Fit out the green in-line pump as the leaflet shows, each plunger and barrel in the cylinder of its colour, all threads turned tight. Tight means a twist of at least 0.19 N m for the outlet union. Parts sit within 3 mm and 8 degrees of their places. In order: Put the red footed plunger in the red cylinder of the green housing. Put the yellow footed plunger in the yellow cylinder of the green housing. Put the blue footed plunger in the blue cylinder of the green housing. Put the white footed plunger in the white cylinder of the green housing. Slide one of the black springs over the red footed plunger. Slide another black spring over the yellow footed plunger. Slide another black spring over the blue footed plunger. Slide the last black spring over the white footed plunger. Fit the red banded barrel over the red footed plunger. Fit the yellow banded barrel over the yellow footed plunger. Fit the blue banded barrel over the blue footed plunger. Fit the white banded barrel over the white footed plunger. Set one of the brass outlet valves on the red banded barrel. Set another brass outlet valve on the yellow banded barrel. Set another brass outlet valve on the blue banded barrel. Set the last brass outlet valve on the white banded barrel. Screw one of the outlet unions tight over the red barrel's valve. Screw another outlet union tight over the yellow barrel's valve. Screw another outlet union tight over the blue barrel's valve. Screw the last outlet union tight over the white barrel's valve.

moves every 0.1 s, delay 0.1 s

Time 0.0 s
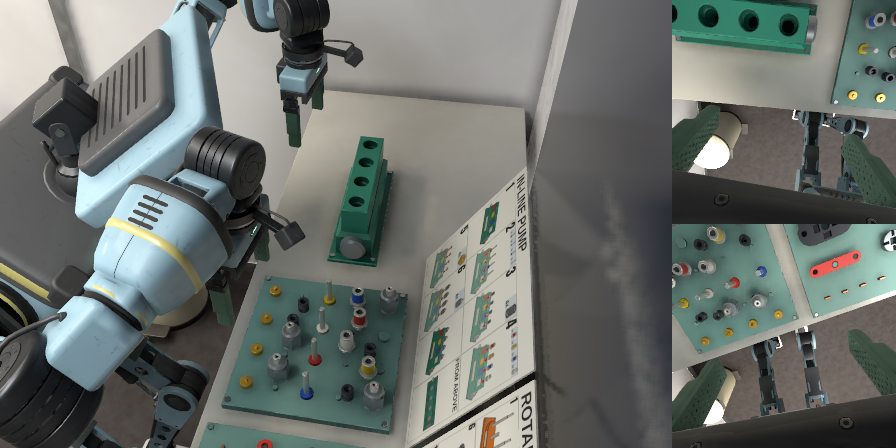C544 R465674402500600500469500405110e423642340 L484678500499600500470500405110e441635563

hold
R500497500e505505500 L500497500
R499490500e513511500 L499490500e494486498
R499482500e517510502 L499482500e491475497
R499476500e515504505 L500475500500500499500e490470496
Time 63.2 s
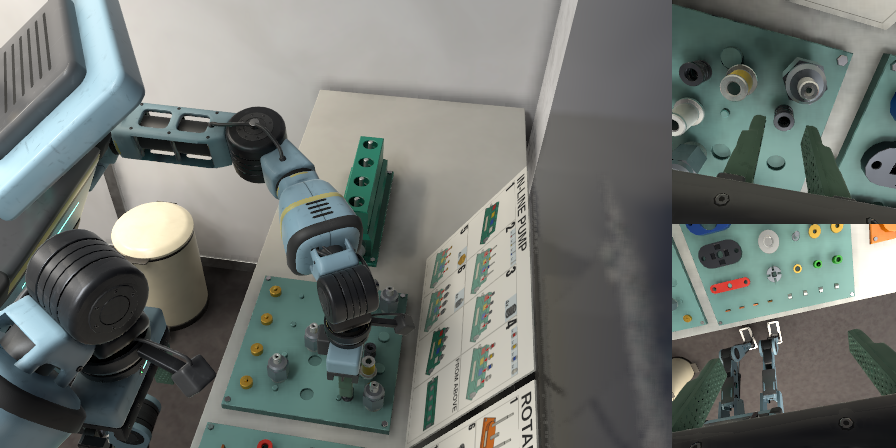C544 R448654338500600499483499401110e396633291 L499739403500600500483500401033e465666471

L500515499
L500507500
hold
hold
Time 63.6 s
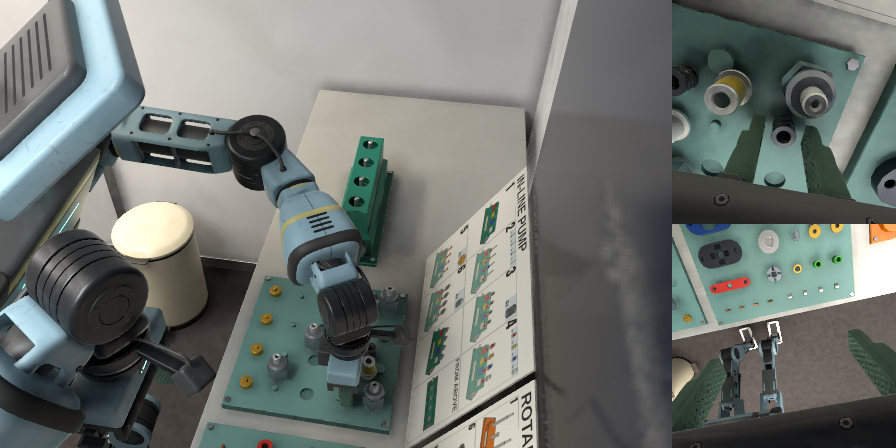C544 R448654338500600499483499401110e396633291 L499744403500600500483500401033e465669470

hold
L500500500500500500467
hold
hold
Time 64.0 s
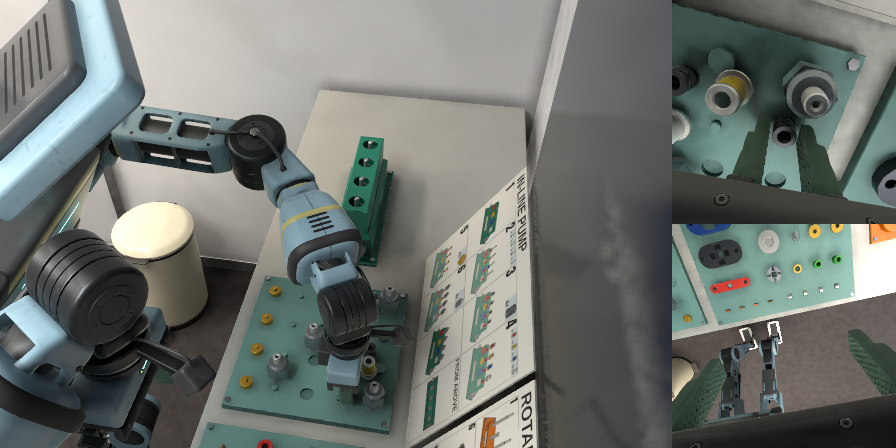C544 R448654338500600499483499401110e396633291 L499744403500600500483500401020e465669470

hold
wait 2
L500493500
L500484500
L500472499
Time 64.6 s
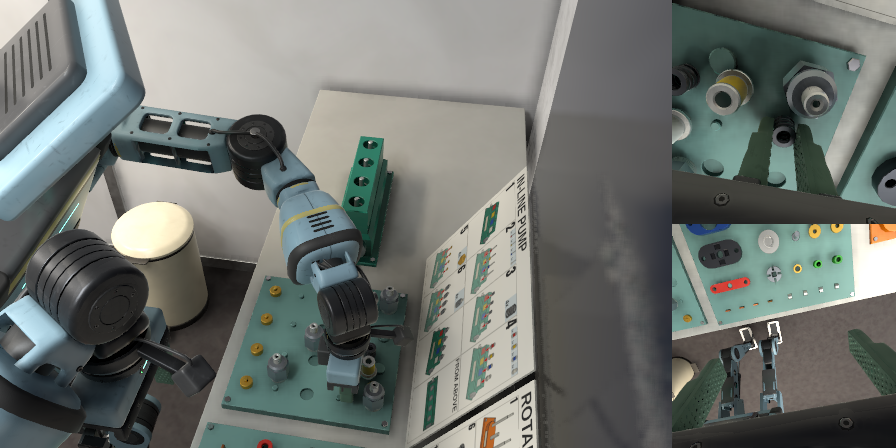C544 R448654338500600499483499401110e396633291 L499743403500600500483500401019e465668470

L499465501
L500462511
L502464523e502478523
L503474536e501481535
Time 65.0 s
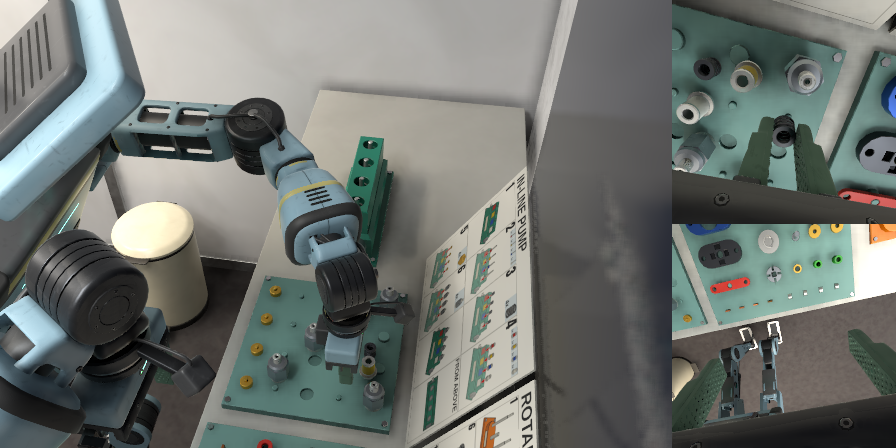C544 R448654338500600499483499401110e396633291 L499731403500600500483500402019e465661474

L504484545e500488542
L504490550e498492545
L504491551e495493545
L504491550e493494542
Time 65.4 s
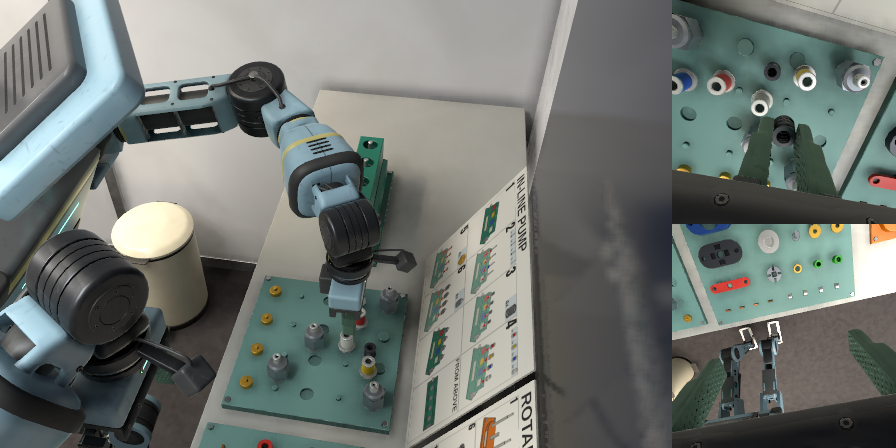C544 R448654338500600499483499401110e397633291 L501721422500600499483500401019e465655491

L504491550e490495542
L504491551e489498540
L505491550e487498538
L505491550e486497535
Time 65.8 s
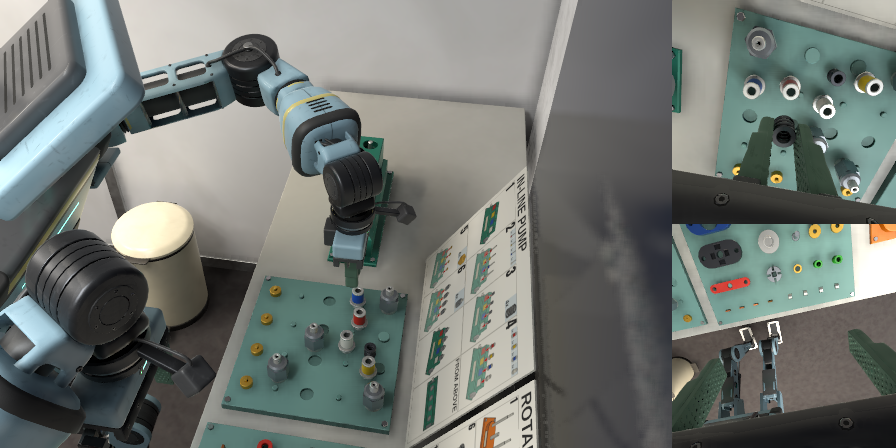C544 R448654338500600499483499401110e396633291 L502717442500600500483500401019e461653510

L504491550e484497534
L504493550e483500533
L505492550e482499531
L504495551
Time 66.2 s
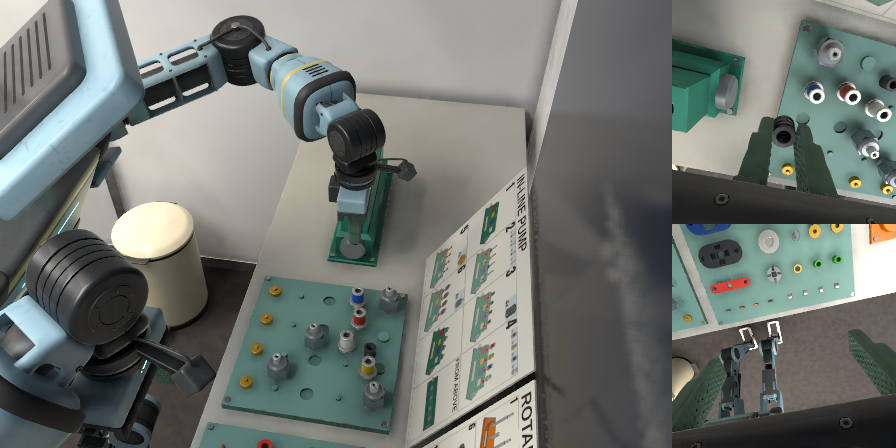C544 R448654338500600499483499401110e396633291 L505713466500600500483500401019e454652525

L505493550
L505495550
L505495550
L505496549e484501519
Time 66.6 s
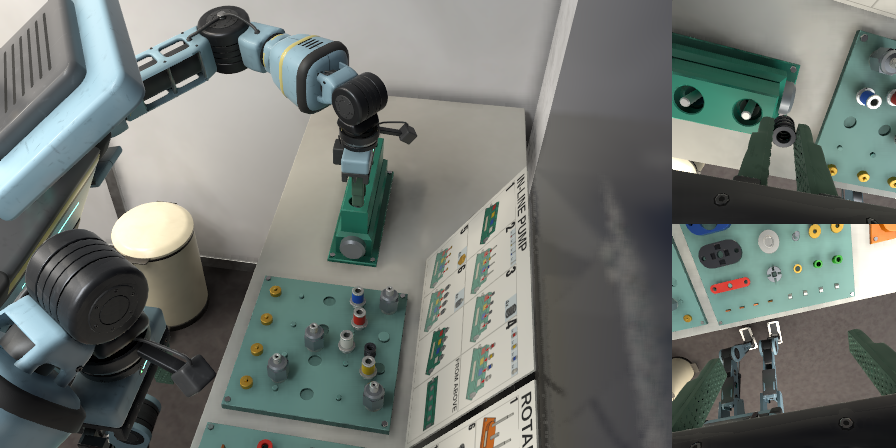C544 R448654338500600499483499401110e396633291 L507710488500600500483500401019e446653537

L504496545e485500514
L503496535e489500511
L502498525e493502507
L502497513e496498503
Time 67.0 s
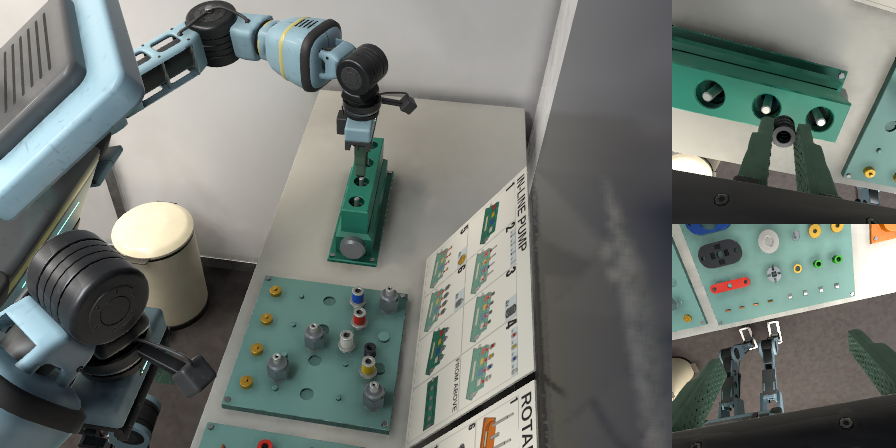C544 R448654338500600499483499401110e396633291 L508709507500600500483500401019e440654543

Le500501501
hold
hold
L500509499
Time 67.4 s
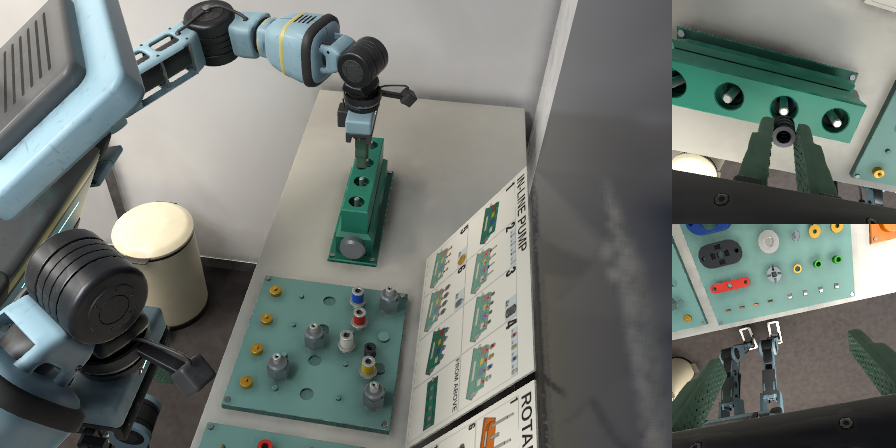C544 R448654338500600499483499401110e396633291 L509708510500600500483500401019e439654544

L501517499
L501519500
L501514500
L500512500
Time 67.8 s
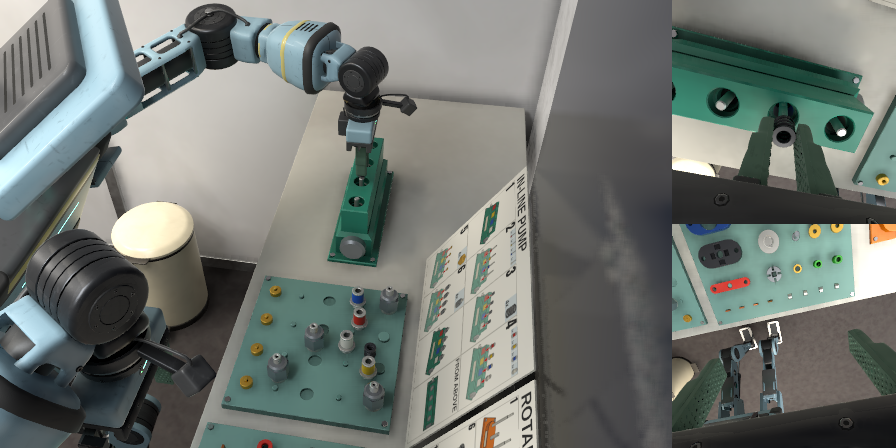C544 R448654338500600499483499401110e396633291 L509714510500600500483500401019e439656544

L500511500
L500511500
L500511500
L500507500e500499500
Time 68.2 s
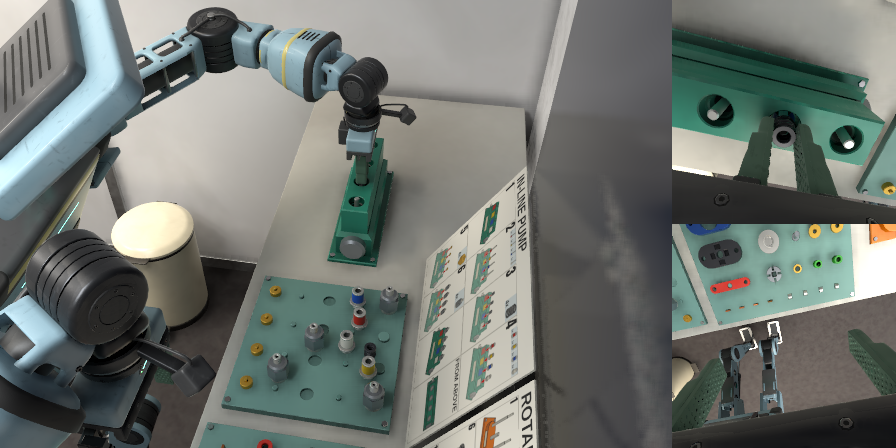C544 R448654338500600499483499401110e396633291 L509719510500600500483500401019e439658544

L500502500500500500513
hold
hold
hold
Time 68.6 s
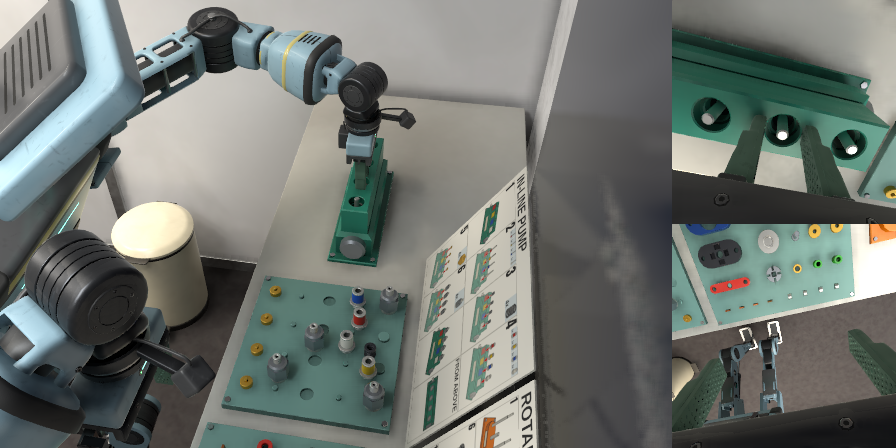C544 R448654338500600499483499401110e396633291 L509720510500600500483500401032e439658544

hold
hold
L500488498
L500478493500502500503
L500481475500507500500
